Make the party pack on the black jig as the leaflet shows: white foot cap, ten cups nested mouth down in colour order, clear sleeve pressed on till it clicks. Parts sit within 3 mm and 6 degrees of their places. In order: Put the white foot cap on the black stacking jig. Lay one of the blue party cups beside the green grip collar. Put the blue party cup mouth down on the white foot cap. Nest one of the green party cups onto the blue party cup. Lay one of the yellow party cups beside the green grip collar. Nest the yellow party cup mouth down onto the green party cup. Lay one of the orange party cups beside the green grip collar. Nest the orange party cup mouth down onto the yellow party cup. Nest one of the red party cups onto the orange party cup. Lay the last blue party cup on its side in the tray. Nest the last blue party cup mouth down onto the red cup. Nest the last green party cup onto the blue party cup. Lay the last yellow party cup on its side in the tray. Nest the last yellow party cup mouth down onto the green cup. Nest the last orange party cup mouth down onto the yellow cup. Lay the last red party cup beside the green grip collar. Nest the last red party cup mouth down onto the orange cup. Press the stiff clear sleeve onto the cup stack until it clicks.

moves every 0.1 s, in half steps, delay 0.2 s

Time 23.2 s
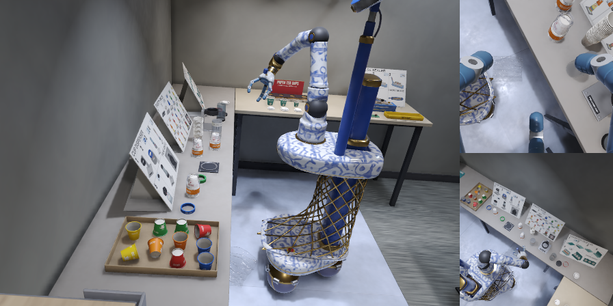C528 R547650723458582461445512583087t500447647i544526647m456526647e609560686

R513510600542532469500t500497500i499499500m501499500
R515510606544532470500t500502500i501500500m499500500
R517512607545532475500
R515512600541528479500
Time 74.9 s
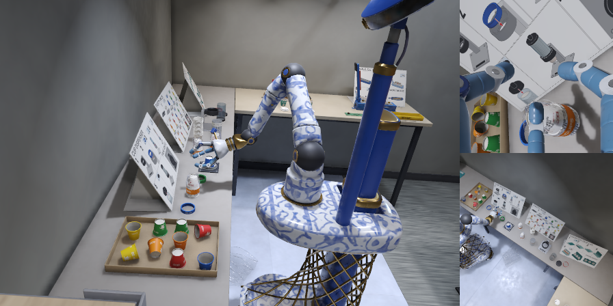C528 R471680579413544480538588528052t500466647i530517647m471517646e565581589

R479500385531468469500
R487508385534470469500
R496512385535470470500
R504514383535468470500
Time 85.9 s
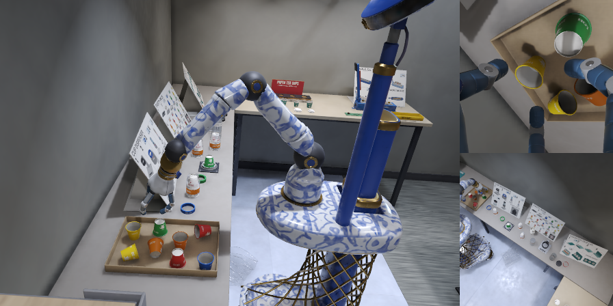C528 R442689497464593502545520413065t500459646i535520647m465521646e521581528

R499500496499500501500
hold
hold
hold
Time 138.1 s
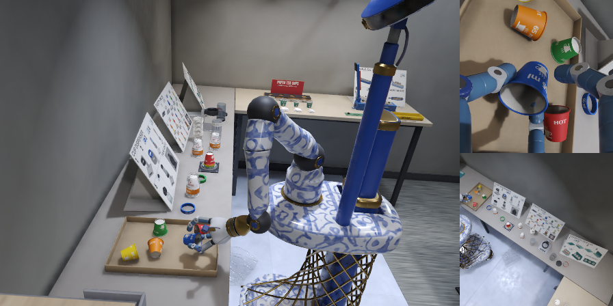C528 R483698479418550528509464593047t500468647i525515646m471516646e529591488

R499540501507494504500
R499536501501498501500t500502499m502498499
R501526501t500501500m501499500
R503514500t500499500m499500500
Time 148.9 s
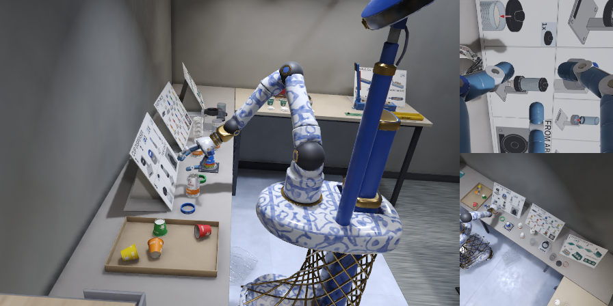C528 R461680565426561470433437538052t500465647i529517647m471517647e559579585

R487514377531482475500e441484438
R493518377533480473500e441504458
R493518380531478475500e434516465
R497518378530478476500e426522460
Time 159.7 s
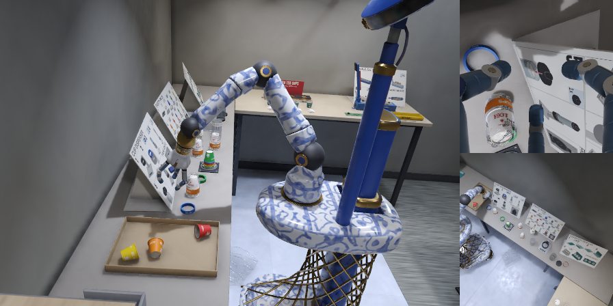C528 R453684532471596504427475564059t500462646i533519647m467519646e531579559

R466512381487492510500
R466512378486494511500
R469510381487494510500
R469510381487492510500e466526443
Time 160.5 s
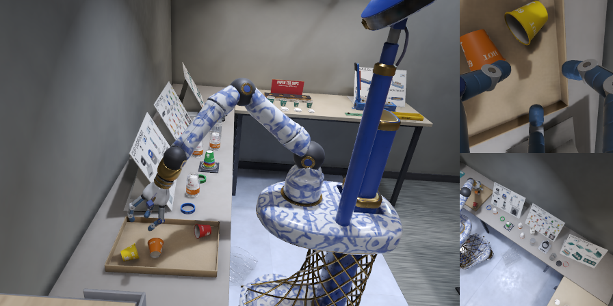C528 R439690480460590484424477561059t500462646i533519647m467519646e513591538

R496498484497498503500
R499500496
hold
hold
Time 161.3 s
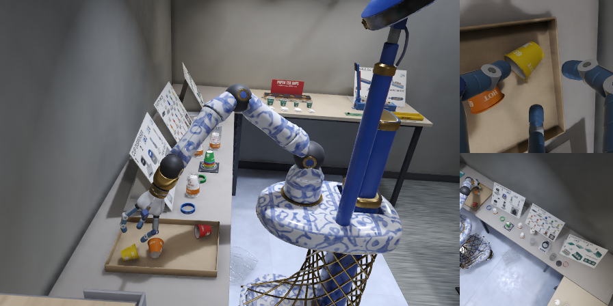C528 R437692472458588480423477560059t500462646i533519647m467519646e511594535

R475556486
R475556486499498501500
R480544489499498501500
R484532493t500503500i498498500m502499500
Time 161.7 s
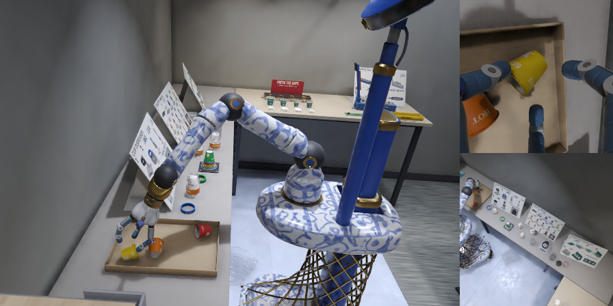C528 R432702469459589479421477557059t500462646i533519647m467519646e505604532

R490520496t500505500i496497500m504498500
R494510497i496497500
Rt500505500i496498500m504498500
Rt500500501i496498500m499500500
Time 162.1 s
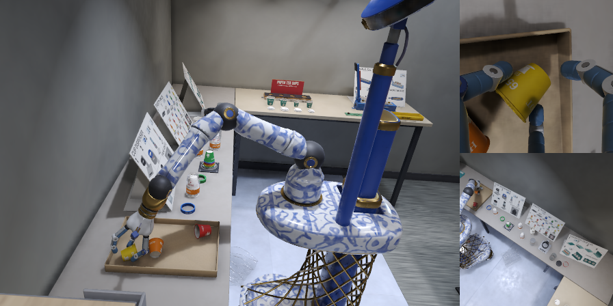C528 R429709468459588478421477557053t500466646i530517647m470518646e502609531

Rt500501500i498499500m502498500
Rt500502499i498499499m503497499
Rt500504499i497498499m505497499
Rt500504499m504497499
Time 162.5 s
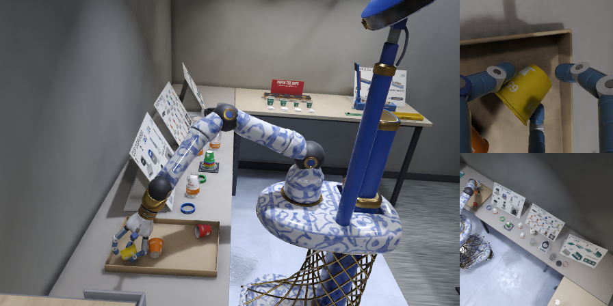C528 R429709468459588478421477557048t500467647i526515646m471517647e502609531

hold
hold
R501494501
R503484503
R506468503
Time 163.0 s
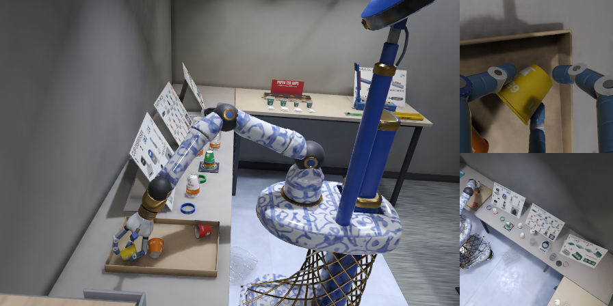C528 R429709468458588478421477557045t500468647i524513646m473517646e503608531

R507454507
R511444523501504501500
R517442540500508503500
R521460566499514504500e540436523
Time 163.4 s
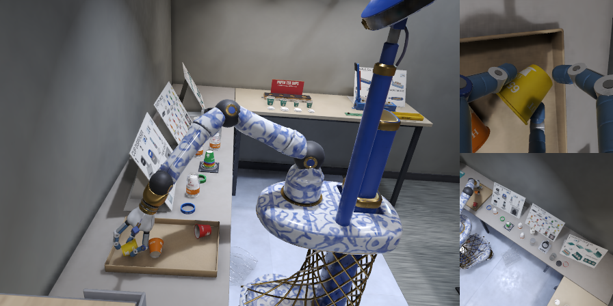C528 R431699470458588479422476558044t500469646i524513646m473517646e506602534

R525482585499518504500t500503499i499500500m502496499
R530506589500518500500
R532528583500518497500
R525544562500514497500
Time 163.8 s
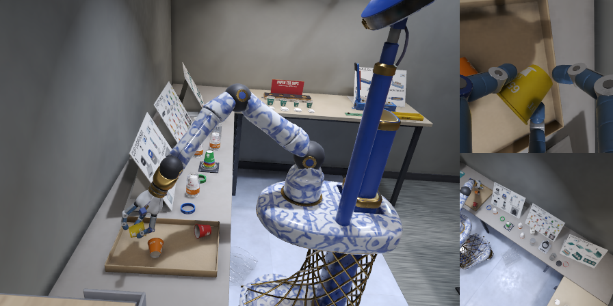C528 R436695487453587484430475567044t500469646i523513646m473516646e514589538

R517552537500508497500
R508548517
R504538504t500502500m502498500
R503524500t500501500m501499500e493508482
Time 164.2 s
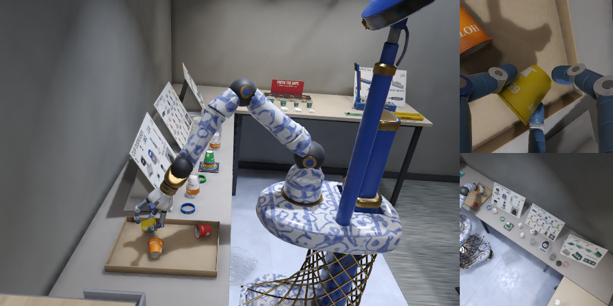C528 R440704497453587487435476572043t500469646i523513646m473516646e514589536

R500512500t500499500m499500500e496504487
Rt500498500i501501500m499501500
Rt500498500i502501500m498501500
Rt500497500i503502500m498501500
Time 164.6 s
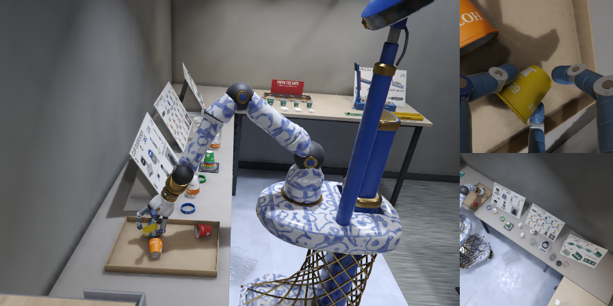C528 R440708497453587487435476572044t500468646i523513646m472517647e513590533

Rt500496500i504502500m496502500
Rt500497500i506503501m497501500
Ri505503501m499500500
Ri504502501
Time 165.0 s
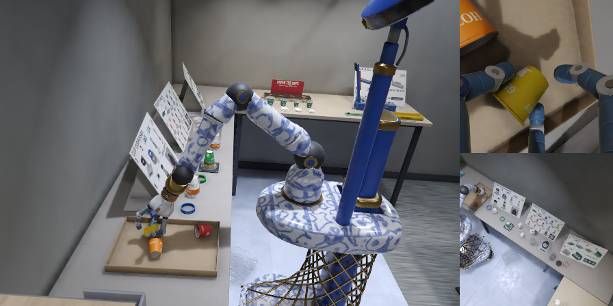C528 R440708497453587487435476572052t500464647i526516646m469518647e513590533

R496498501501502496500
R493500501504502487500i502501500e493512507
R489502500509502475500
R487504499510502462500
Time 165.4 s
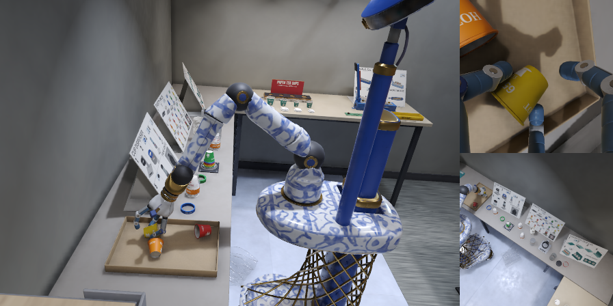C528 R440708497455589488435477572056t500464647i531518647m468518647e512591534

R486506503511502452500
R486508497513502448500
R487512496513502451500m499500500
R492512497513502456500t500503500i497499500m502499500
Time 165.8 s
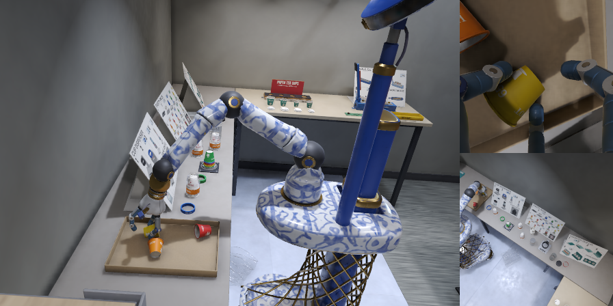C528 R438709497484599496431492572057t500464647i532519647m468518647e503609540

R494510500510502470500t500505500i496497500m504498500
R497508500507502482500t500505500i496497500
Rt500505500i496497500m504498500
Rt500505500i495498500m504497500
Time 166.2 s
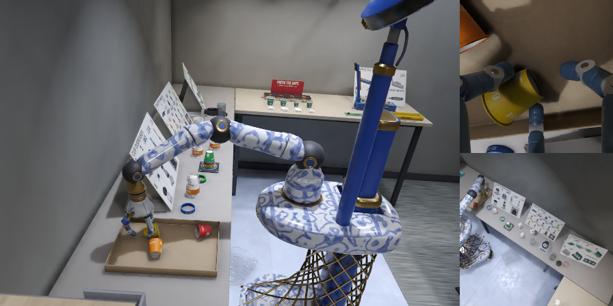C528 R437711496515599503432508572050t500468647i529516647m471517647e497626530

Rt500501499i498499499m502498499
Rt500502499i498499499m504497499
Rt500504499i497498499m505496498
hold
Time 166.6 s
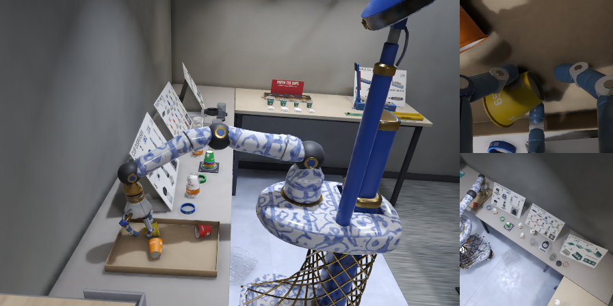C528 R437712496515599503432508573045t500469646i525515646m472516647e497626529

hold
hold
R500494500
R500484500
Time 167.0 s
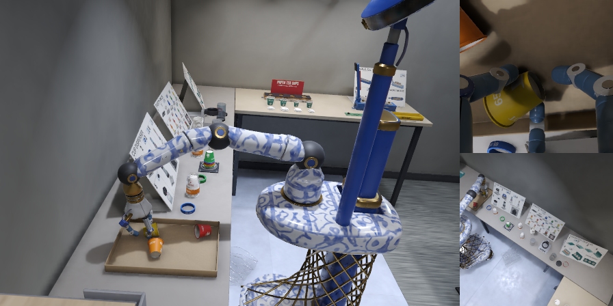C528 R437712496515599503432508573042t500471646i523513646m474516646e497626529

R500468500
R499452501
R500440511497498503500
R503436525496494507500
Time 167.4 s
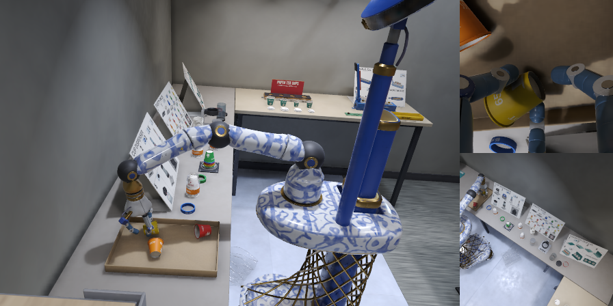C528 R437705497515599503432508573041t500471646i522513645m474516646e498623530

R508438548493492513500e528420559
R518446564492490517500e542410582
R530454581490490524500m502496499e562404599
R537456591487490530500
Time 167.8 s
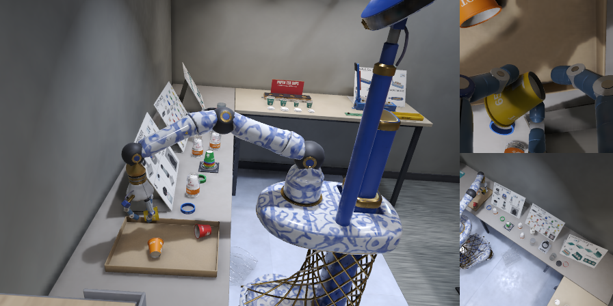C528 R438692506505600499427504568041t500471646i523513645m474516646e504606543

R541456598489490537500
R541458600490492541500
R538464603490496544500
R532472603490498547500
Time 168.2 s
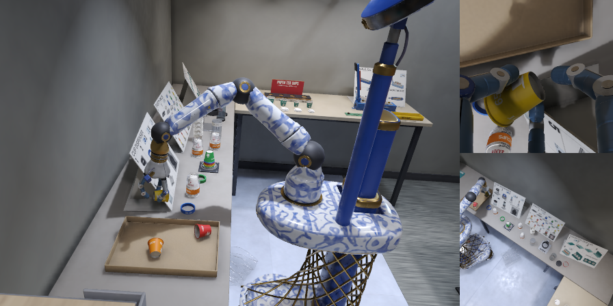C528 R445684524481598492424490564040t500471646i522513645m474515646e526585564

R528478602493500547500
R524484600493502547500
R521490598491504545500
R523494599491506542500e542488511
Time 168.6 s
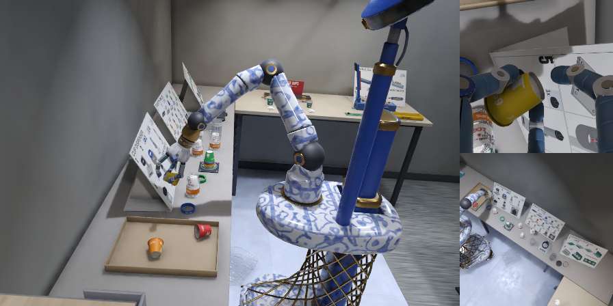C528 R451678546448584487431468565040t500471646i522513645m474515646e548575572

R527496600490510544500e530500521
R532500606489514545500e524514538
R542506605489518545500e524532558
R552510603490524547500e528548574
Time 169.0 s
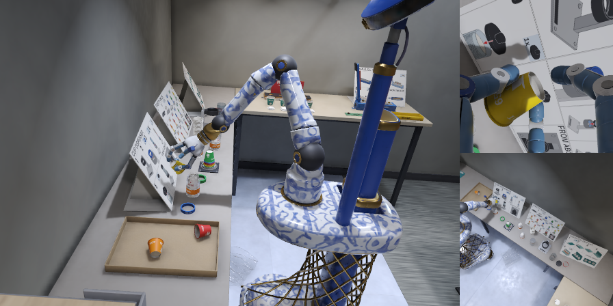C528 R455676568422561486449452572040t500471646i522513645m474515646e556575577

R564514600490530547500e534562582
R571516593489532545500e540574585
R578514583490536544500e545578579
R583512575493540538500e548580571
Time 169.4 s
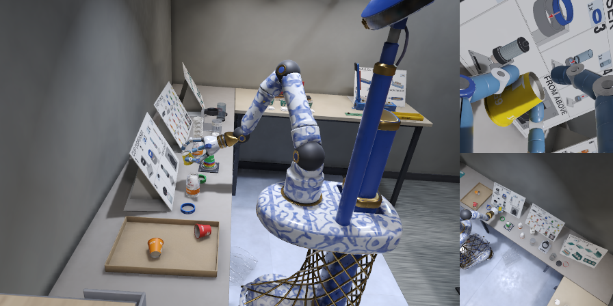C528 R469677593404527502487447584040t500471646i522513645m474515646e564586594

R581510564496540533500e547574558
R571510551497534528500e541568547
R551508534497526520500e528552531
R528504520499516510500e517532517
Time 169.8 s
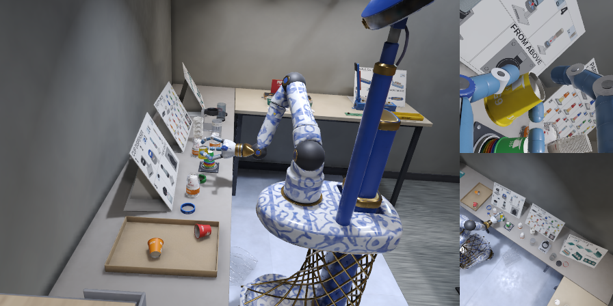C528 R485678607404505526520451585040t500471646i522513645m474515646e574601606

R513504510500508506500e507518510
Rm502498500e501510504
hold
hold
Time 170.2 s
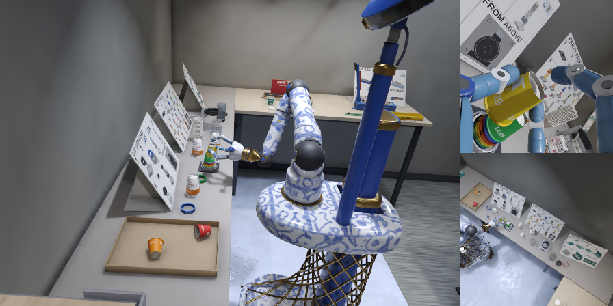C528 R491679611407498536533453582040t500471646i522513645m474515646e577605608

R497500508t500503499m504498499
R494500520501500499500
R491498537503500497500
R489498551503500497500
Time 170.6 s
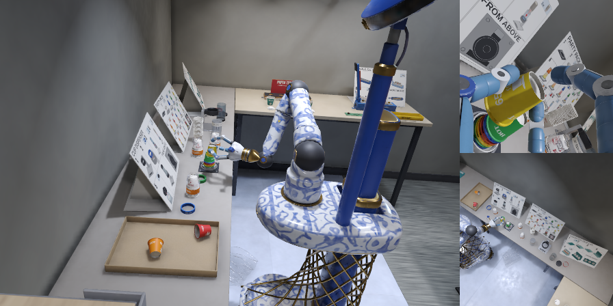C528 R490679613407498536533453582040t500472646i522513645m474516647e577605608

R489502557503500497500
R489508551501500496500i499500500m502496499e503504503
R493520535
R497532520501502499500
